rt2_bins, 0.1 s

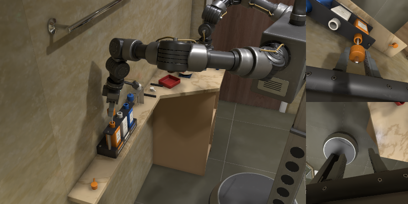R 467 -29 1012, 0 0 -100, 69 -72 0, 52. L 565 595 1020, 15 12 -98, -61 79 0, 33. Base. Camera -192 1318 1743, 50 -67 -55, -80 -60 0

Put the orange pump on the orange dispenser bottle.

0 128 128 128 128 128 128 134 129 128 119 128 128 128 200 128 128 128
